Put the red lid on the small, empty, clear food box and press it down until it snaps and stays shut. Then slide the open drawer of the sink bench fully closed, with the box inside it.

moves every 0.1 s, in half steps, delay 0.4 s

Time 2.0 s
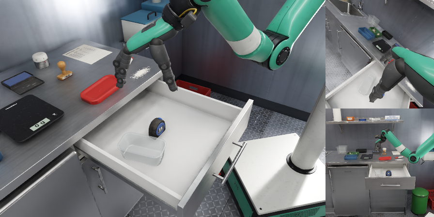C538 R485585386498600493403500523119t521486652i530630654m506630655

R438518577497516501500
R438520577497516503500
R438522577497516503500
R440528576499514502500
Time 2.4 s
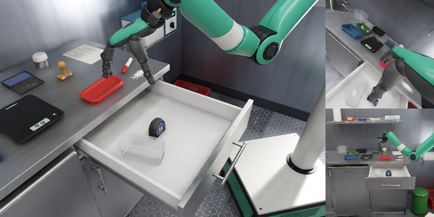C538 R471589403496600492406500535119t521486652i530630654m506630655

R441534574499512502500
R445536569499512502500
R450538562499510502500
R455536554499508504500
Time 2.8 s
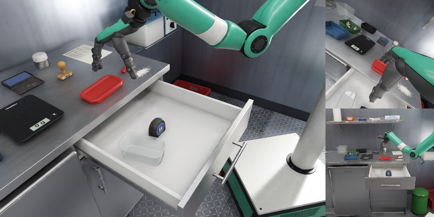C538 R456595422495599490412500547119t521486652i530630654m506630655

R461532548499506504500
R469526540499506502500
R471520532499506502500
R481514523
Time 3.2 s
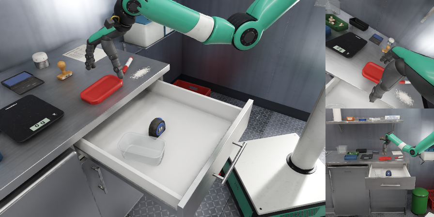C538 R445602435494599489415501553119t521486652i530630654m506630655

hold
hold
hold
R498506499
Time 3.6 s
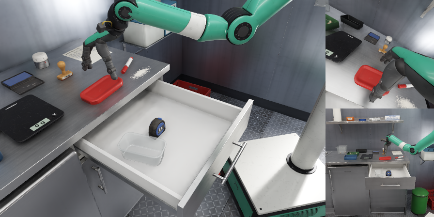C538 R438608444493599488417501556119t521486652i530630654m506630655

R497528497t500505501i500495501m500495500
R495552496500502500500
R495562496i500495501m500495500
R497556497t500506500i500495500m500495500
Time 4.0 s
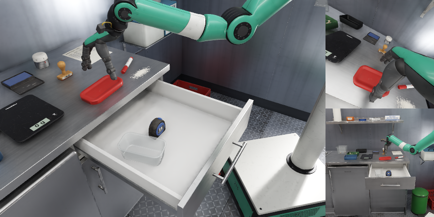C538 R438608444492599488417500556119t521486652i530630654m506630655

R500544500t500506500i500495500m500495500
R500534500t500506500m500495500
R500520500t500506500i500496500m500495500
Rt500506500i500496500m500495500
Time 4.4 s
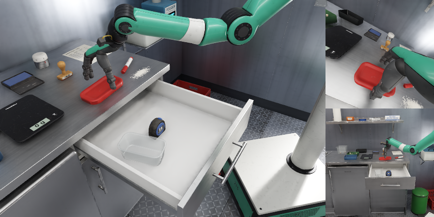C538 R437619444492599489418500557112t522492653i530624655m506625654

Rt500506500i500496500m500495500
Rt500501500i500501500m500495500
Rt500502500i500499500m500499500
Rt500507501i500496501m500499501
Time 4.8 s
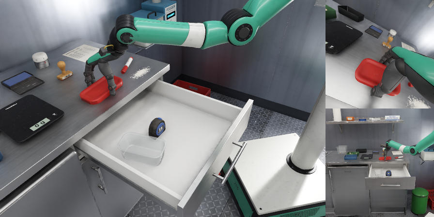C538 R437625444492599489418500557096t522501653i530617655m506618654

Rt500513501i500493501m500497500
Rt500516501i500491501m500496500
Rm500495500
hold
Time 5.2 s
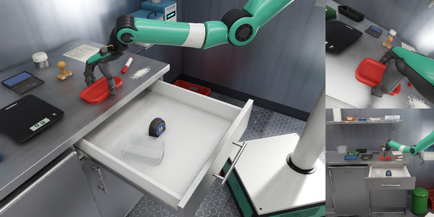C538 R437625444492599489418500557095t522501653i530617655m506617654

R500496500
R500480500
R501460498500498500500
R505442493500492500500
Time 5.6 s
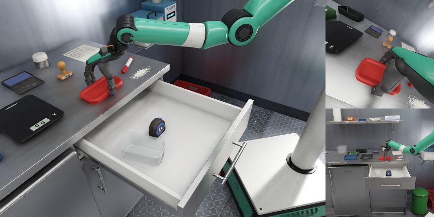C538 R437625444492599489418500557093t521503653i530616655m506617654

R511438487498486499500
R519454477497476501500
R524476470497468501500
R524488468496464501500
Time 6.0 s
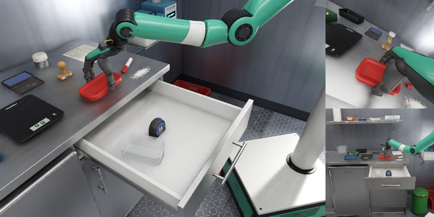C538 R437619443492599489417500556093t521503653i530616655m506617654

R524488468496464501500
R527488467496466501500
R527492467496466501500
R524494468496464501500
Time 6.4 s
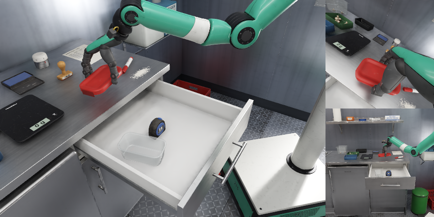C538 R441611438493599486408499538093t521503653i530616655m506617654

R524498470496464501500
R524504470496466501500
R521508471496466501500
R521510471496464501500
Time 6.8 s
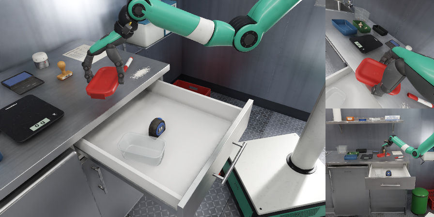C538 R447609430497598482401499513093t521503653i530616655m506617654

R523510472496464501500
R523510472496466501500
R521512471496466501500
R521512471496466501500
